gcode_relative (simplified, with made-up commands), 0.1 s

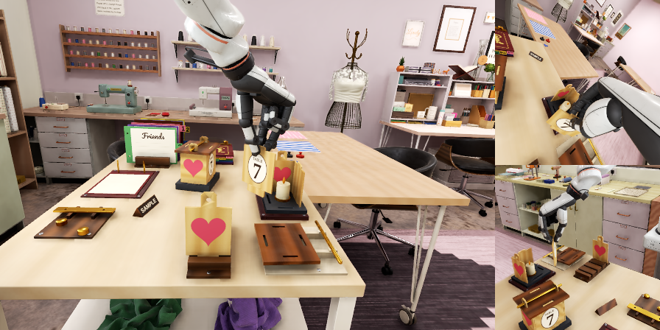R 656 -296 1033, 5 -5 -100, 61 -79 7, 0, tips 21 57 176, 34 76 178, 9 77 178, -15 61 80, -31 59 72. Base. Camera 14 -219 1194, 95 -8 -31, -6 -100 5

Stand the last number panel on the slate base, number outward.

G91 G1 X8.0 Y-5.2 Z-2.7 A0.2 B-0.2 C-3.8 S0.0
